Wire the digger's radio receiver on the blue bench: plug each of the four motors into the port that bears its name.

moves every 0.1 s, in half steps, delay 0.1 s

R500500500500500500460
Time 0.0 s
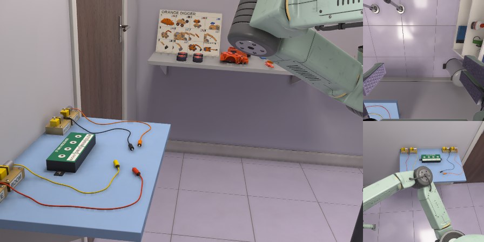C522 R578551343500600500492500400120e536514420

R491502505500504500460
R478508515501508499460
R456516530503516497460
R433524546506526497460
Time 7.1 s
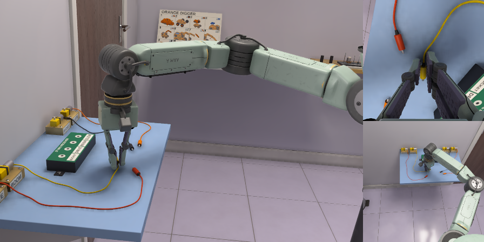C522 R466599452496600494407494463010e544544501

R484458518444494511500
R482462516439496513500
R484468515440500515500
R482472516440504518500
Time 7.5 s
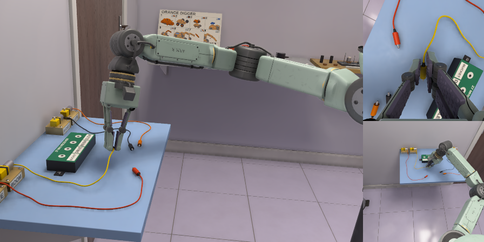C522 R463592455488590458410473467010e553555511

R482474516440510518500
R484476515440514515500
R483476514440518512500
R480478513440520512500
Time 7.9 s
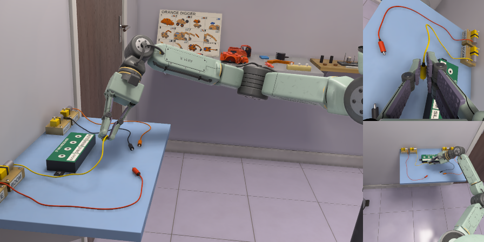C522 R459586459472558423412452496010e562572516

R480482511440524506500
R478484512439528502500
R476484509438530495500
R474484508438532489500
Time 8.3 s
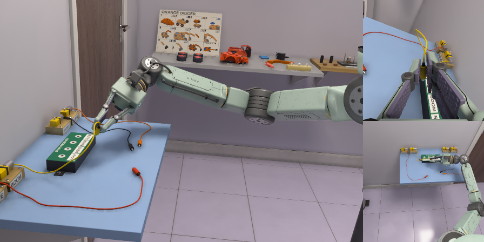C522 R454583461454521413416459535010e569590513

R471488507437532482500
R470488509437534476500
R469490507437532474500
R467492509437532471500
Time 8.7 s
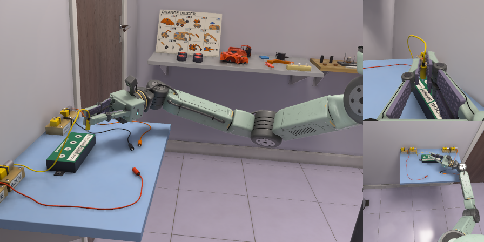C522 R447580463435492424424497565010e574605507

R464494511437534468500
R463494513440534468500
R464496514446536471500
R465500516456538476500
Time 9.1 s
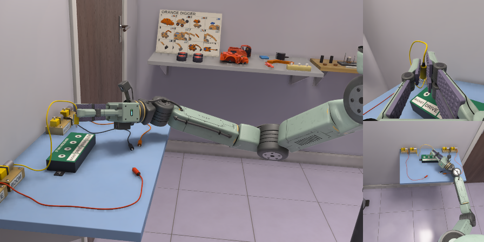C522 R440579465418482445443538573010e578611504

R474502513474538483500
R484504509490536490500
R491512508507532496500e489366582
R495520510521532497500e475360561
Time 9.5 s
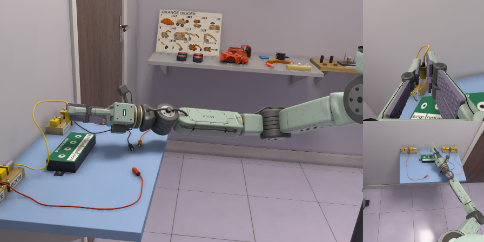C522 R436581468405485473469548582010e579593518

R497526508538536494500
R500530508553540489500
R503530509559540484500
R504528507556536481500
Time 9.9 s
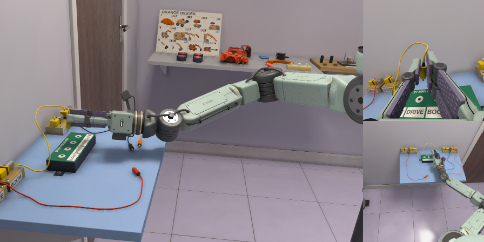C522 R437586469400496494493519598010e569563522

R506524503542526483500
R504520499526516487500
R503510497
R500502497503502497500
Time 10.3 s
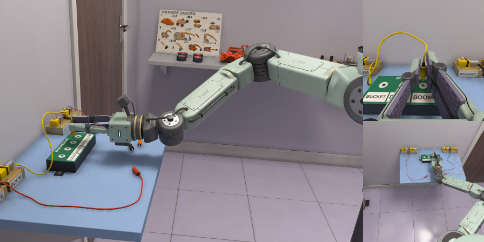C522 R438591470400506507507498600010e563552519

hold
hold
hold
hold
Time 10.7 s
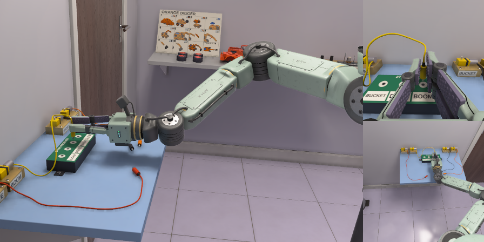C522 R438591470400506508507498600010e562551519

hold
R500504500501500501500
R499510499503500500500
R499512499
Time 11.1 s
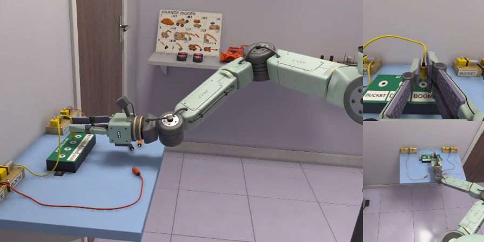C522 R437592469400506507507497600010e562552518

R500510500
R501510501
R500512500
R500514500500500497500
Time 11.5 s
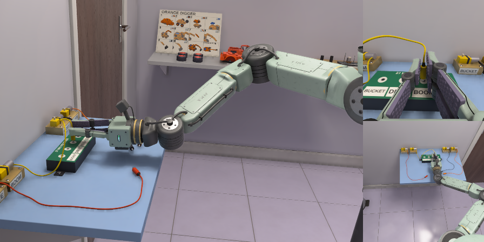C522 R437594469400506508507497600010e562554518

R500518500
R500522500500500494500
R500528500
R500530500499500493500
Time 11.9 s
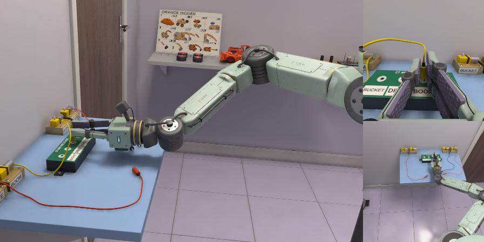C522 R437594470400505508508496600010e561554518

R501530499
R501530499497498491500
R501528499
R500520497499500493500
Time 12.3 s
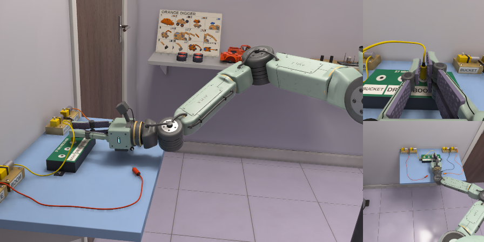C522 R437594470400506507507496600010e562555518

R500512497500500497500
R500508497499500499500
R501504499
R500504497499500499500
